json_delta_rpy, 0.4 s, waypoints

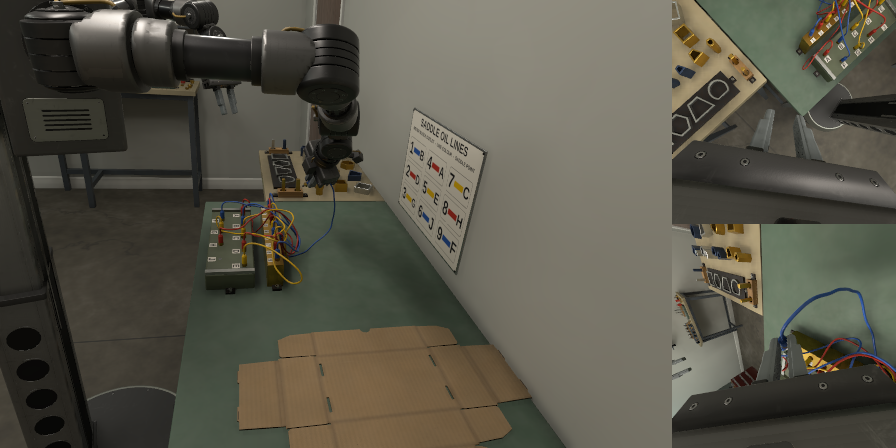R 571 -42 1077, 4 67 -74, 11 -74 -66, 11. L 447 328 1184, 14 -38 -91, -94 -34 0, 28. Base. Camera 106 -1037 1496, 44 78 -44, 89 -45 9

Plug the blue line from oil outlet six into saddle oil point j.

{"right": {"position": {"x": 0.3, "y": -4.7, "z": -0.2}, "rotation": {"roll": 0.1, "pitch": 0.3, "yaw": -0.4}, "grip": 0.00}, "left": {"position": {"x": 1.8, "y": -4.4, "z": 0.3}, "rotation": {"roll": 0.0, "pitch": 0.1, "yaw": -0.7}}, "base": {"forward": 0.1, "left": 0.0, "turn_left": -10.9}}
